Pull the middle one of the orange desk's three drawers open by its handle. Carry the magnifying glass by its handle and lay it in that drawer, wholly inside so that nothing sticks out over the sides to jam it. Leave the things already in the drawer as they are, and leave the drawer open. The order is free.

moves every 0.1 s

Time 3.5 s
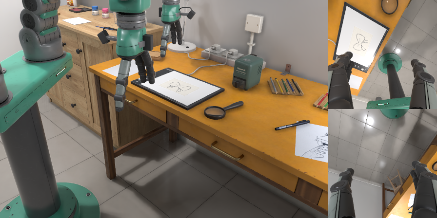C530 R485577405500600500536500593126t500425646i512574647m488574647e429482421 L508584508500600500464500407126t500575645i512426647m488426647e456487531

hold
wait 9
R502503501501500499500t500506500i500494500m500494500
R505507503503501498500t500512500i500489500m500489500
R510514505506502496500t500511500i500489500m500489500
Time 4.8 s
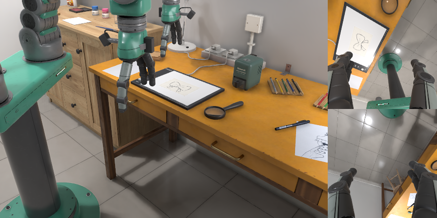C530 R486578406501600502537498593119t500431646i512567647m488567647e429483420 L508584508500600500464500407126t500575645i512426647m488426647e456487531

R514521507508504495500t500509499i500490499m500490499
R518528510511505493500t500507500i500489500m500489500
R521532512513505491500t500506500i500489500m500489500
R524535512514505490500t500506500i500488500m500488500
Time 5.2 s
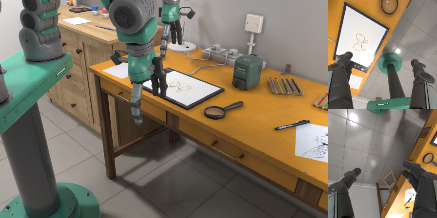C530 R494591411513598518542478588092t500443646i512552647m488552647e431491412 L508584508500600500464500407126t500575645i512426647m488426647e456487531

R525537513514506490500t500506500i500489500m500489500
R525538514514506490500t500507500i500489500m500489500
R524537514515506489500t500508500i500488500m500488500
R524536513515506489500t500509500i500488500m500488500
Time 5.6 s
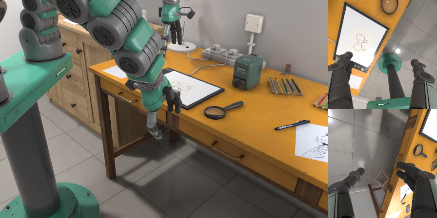C530 R505606417528589536544455578070t500451646i512538647m488538647e433507402 L508584508500600500464500407126t500575645i512426647m488426647e456487531

R524537514514506490500t500509500i500489500m500489500
R524538514514506490500t500509500i500495500m500495500
R524538514514506489500t500509500i500496500m500496500e508548488
R524537514515506489500t500512500e511546491
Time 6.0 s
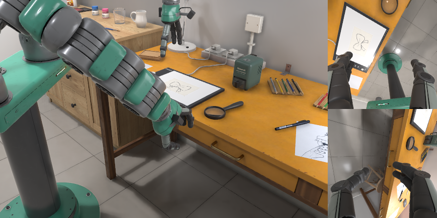C530 R514619422541577549542437565053t500461646i512531647m488531647e436527396 L508584508500600500464500407126t500575645i512426647m488426647e456487531

R523539513514506490500t500508498i500492498m500492498e514548494
R525538514514506490500t500501500i500499500m500499500e516551500 L500500500
R525539515514506490500t500503500i500499500m500499500e518553504
R524536515514506490500t500502501i500503501m500503501e519552507
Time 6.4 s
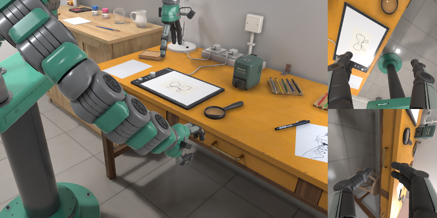C530 R526636429556557560536418545042t500469646i512527646m488527646e443548396 L508584508500600500464500407126t500575645i512426647m488426647e456487531

R524534515513505490500t500502500e521552510
R523532515513505490500e523550512
R523531516512504490500e525550512
R522527517511503490500e524548512
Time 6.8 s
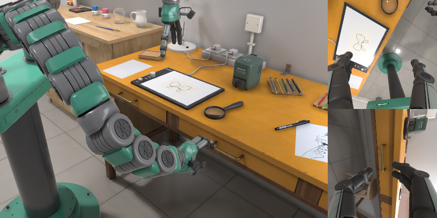C530 R536649435565538565527408527042t500470646i512529647m488529647e454569400 L508584508500600500464500407126t500575645i512426647m488426647e456487531

R520523517510502491500e521546516
R515518514508502492500e515539517
R510512511505501494500
R506505506503500496500 L500500500
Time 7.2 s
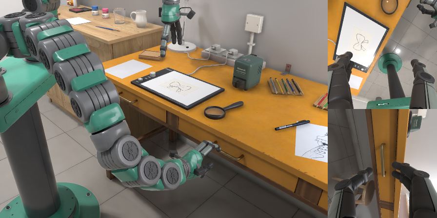C530 R542655441569525567518403518042t500470646i512529647m488529647e460584406 L508584508500600500464500407126t500575645i512426647m488426647e456487531

hold
hold
hold
hold
R503501503t500503500i500497500m500497500
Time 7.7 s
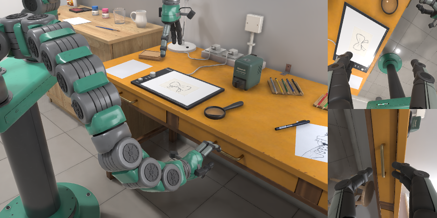C530 R542655441570524568517403517042t500470646i512529647m488529647e461586407 L508584508500600500464500407126t500575645i512426647m488426647e456487531

R507503506t500505500i500494500m500494500
R513505512t500505500
R517506516500501500500t500505500i500494500m500494500
R519506518t500505500i500494500m500494500
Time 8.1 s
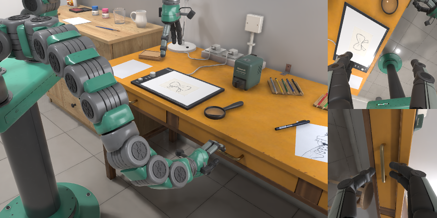C530 R547657445570524568517403517031t500475646i512523647m488523647e465588411 L508584508500600500464500407126t500575645i512426647m488426647e456487531

R519506517t500505500i500494500m500494500
R514505514t500505500i500494500m500494500
R509503508t500505500i500494500m500494500
R505501503500501500500t500505500i500494500m500494500
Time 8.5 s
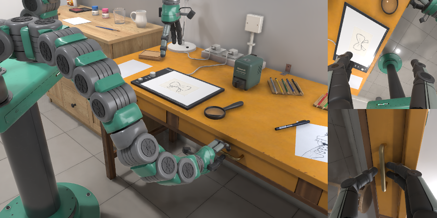C530 R553659451570524567517403517016t500482646i512515647m488515647e469591417 L508584508500600500464500407126t500575645i512426647m488426647e456487531

Rt500505500i500494500m500494500
Rt500505500i500494500m500494500
Rt500505500i500494500m500494500
Rt500505500i500494500m500494500
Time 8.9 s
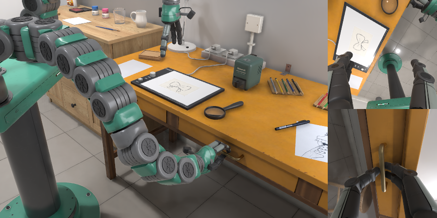C530 R553659451570524567517403517004t500488646i512509647m488509647e470591418 L508584508500600500464500407126t500575645i512426647m488426647e456487531

Rt500505500i500495499m500495499
Rt500505500
R499500500t500501499
R497500498t500512494i500489495m500489495
R495500495t500523485i500480489m500480489
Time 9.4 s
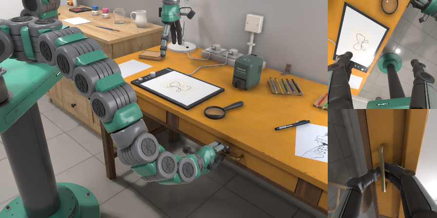C530 R553659451570524567517403517000t500492645i512505647m488506647e470591418 L508584508500600500464500407126t500575645i512426647m488426647e456487531

R489500489t500531478i500474484m500473484
R482500482499500501500m500475485
R476499475498500503500t500528481i500478487
R472498471497500504500m500480488
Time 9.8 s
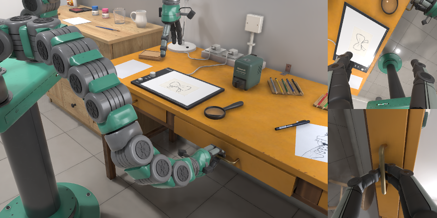C530 R549660448570525567518403518000t500496643i512500644m488500645e466589413 L508584508500600500464500407126t500575645i512426647m488426647e456487531

R467498467495500505500
R465498465494500506500t500526482i500479487m500479487
R464497464494500507500e473473464
R464497463493500507500e472473463
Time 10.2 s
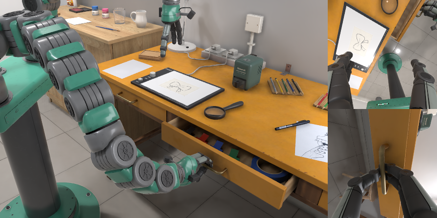C530 R535660434567536564526407525000t500496643i512500644m488501645e456581402 L508584508500600500464500407126t500575645i512426647m488426647e456487531

R464496463493500507500m500478486
R464497464493500507500m500479487
R464497464493500507500
R465496465494499507500
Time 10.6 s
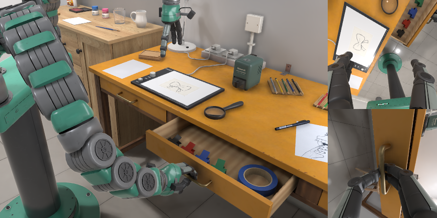C530 R521660420564549560535413534000t500496643i512500644m488500644e445572390 L508584508500600500464500407126t500575645i512426647m488426647e456487531

R466497466494499507500
R468496469494500507500
R473496474495500506500
R479496479496500504500
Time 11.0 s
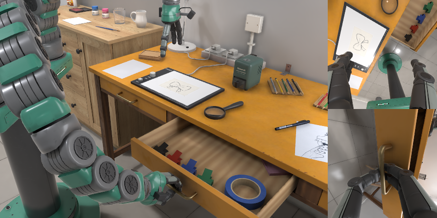C530 R509660409559559556542419540000t500496643i512499644m488500644e437565381 L508584508500600500464500407126t500575645i512426647m488426647e456487531

R484496484498500503500t500527481
R489496489499500502500
hold
hold
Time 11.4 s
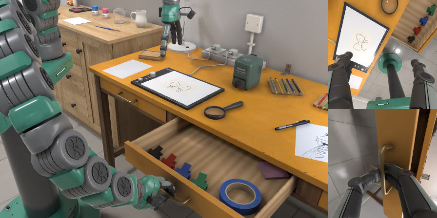C530 R505660405557561555544421542000t500496643i512499644m488500644e434564378 L508584508500600500464500407126t500575645i512426647m488426647e456487531

hold
R497496497t500514492i500489494m500489494 L503502500500499500500t500494500i500506500m500506500
Rt500499500i500499500m500499500 L507505499500497499500t500489500i500511500m500511500
R496496496i500501500m500501500 L514510498500493498500t500488500i500512500m500512500
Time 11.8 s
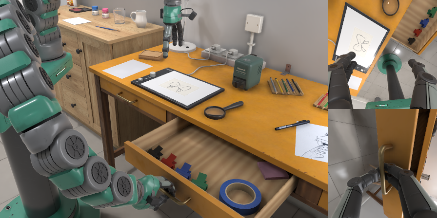C530 R505660405557561555544421542000t500495643i512501645m488501645e434563378 L510585508500600500466500406120t500569646i512432647m488432647e457488530

R495496495t500499499i500501499m500501499 L521514497501490497500t500490500i500511500m500511500
R494495493t500499499i500501499m500501499 L529520497501487495500t500493500i500511500m500511500
R491491491t500499499i500500498m500500498 L534524496501484494500t500495500i500511500m500511500
R485484485t500491500i500508498m500508498 L536526496501483494500t500495500i500511500m500511500
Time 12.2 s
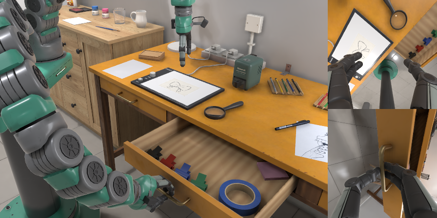C530 R502658403557562555545421542005t500488645i512509647m488510647e432562376 L523594507506600502486503401092t500558646i512448647m488448647e464495527

R480476479t500484500i500515498m500515498 L537526495501483494500t500494500i500511498m500511498
R473470473500500500500t500483500i500516498m500516498 L538527496501482494500t500492499i500511493m500511493
R471469473t500492501i500510501m500510501 L537526496501482493500t500491500i500512488m500512488
R473471474t500500501m500503501e472474480 L538528495501483493500t500491498i500512486m500512486
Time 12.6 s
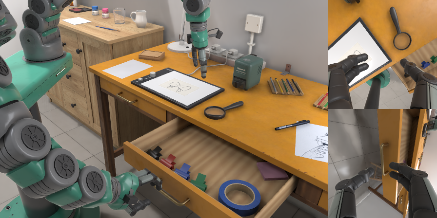C530 R491646392557562554545421543033t500473645i512524645m488524646e419553368 L538605505513599507512505401067t500548646i512464638m488464638e475508522

R477475477 L539527495500483493500t500491494i500511490m500511490
R483483484i500499501 L540532494500483494500t500491491i500510495m500510495
R490489490 L541532493501484494500t500491488i500503499m500503499
R496495495 L539535493501487495500t500489489i500504500m500504500
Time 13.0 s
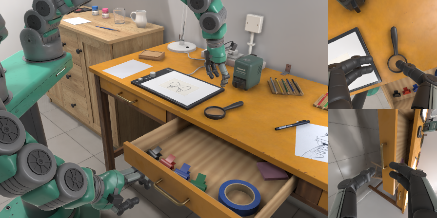C530 R485639386557562554545421542030t500476645i512523647m488523646e412546364 L555617502518598511534505406045t500536634i512474631m488474631e486525518

L535534494500490495500t500491493
L529531494500494496500t500493497
L523528494500497497500t500498501
L516522496t500501502i500505498m500505498
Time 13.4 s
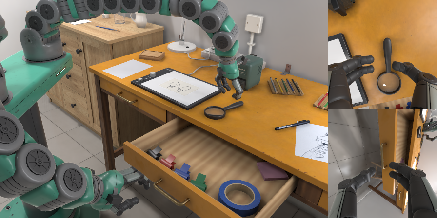C530 R485639386557562554545421542030t500476645i512523647m488523646e411545364 L566629499520597513542504409035t500528630i512476631m488476631e495545516

L510513498t500497500i500501500m500501500
Li500499500m500499500
hold
L500499499500500500500
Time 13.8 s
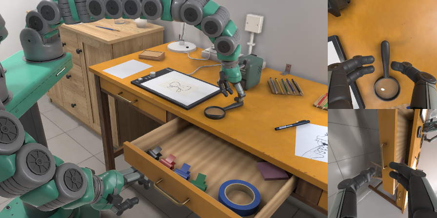C530 R485639386557562554545421542030t500476645i512523647m488523646e412545364 L568632499521597513542503409032t500525630i512477630m488477630e497551515

hold
hold
hold
hold
L502503499
